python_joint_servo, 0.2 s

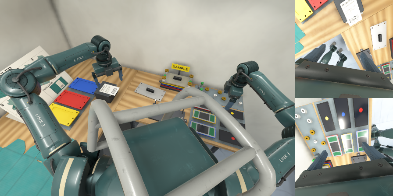R joints 107 57 -97 84 -83 98 -53, 503 -368 1052, 1 -2 -100, -98 19 -1, 110. L joints 133 41 -124 88 -59 89 -107, 485 253 1120, 0 0 -100, 58 -81 0, 110. Torso joints 390. Base. Camera -32 15 1654, 63 5 -77, 11 -99 2
right.servo_j([1.865, 0.999, -1.700, 1.465, -1.449, 1.707, -0.916])
right.gripper.move(0.110)
left.servo_j([2.326, 0.722, -2.169, 1.544, -1.026, 1.545, -1.872])
left.gripper.move(0.110)
torso.move(0.390)
base.move(0.000, 0.000, 0.000)

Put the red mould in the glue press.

right.servo_j([1.864, 0.999, -1.701, 1.465, -1.450, 1.707, -0.916])
left.servo_j([2.253, 0.826, -2.157, 1.547, -1.128, 1.542, -1.826])
